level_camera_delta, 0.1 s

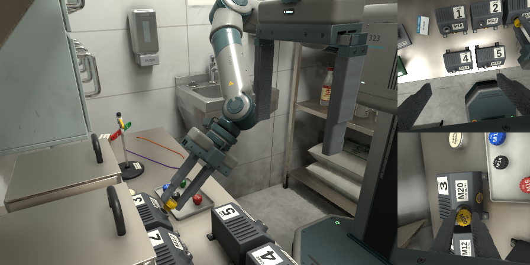R -75 395 529, -64 71 -29, 72 69 11, 29. L 129 153 370, 0 100 0, -43 0 90, 128. Camera 480, -2 39 92, 100 4 0

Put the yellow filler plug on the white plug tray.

R508491515471537481471 L500500501500500500500
